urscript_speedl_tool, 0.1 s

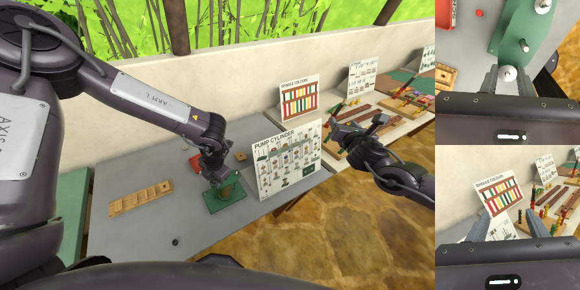R 477 353 436, 34 18 93, 94 0 -34, 61. L -14 518 280, 0 100 0, 73 0 -69, 31. Base. Camera 710, 0 74 67, 100 0 0

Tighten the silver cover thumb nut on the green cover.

speedl(in_tool([0.000, 0.000, 0.000, 0.00, 0.00, 0.00]), a=5) # right
rq_move(113) # right
speedl(in_tool([0.000, 0.000, 0.000, 0.00, 0.00, 2.16]), a=5) # left
rq_move(209) # left
set_base([0.000, 0.000, 0.00])
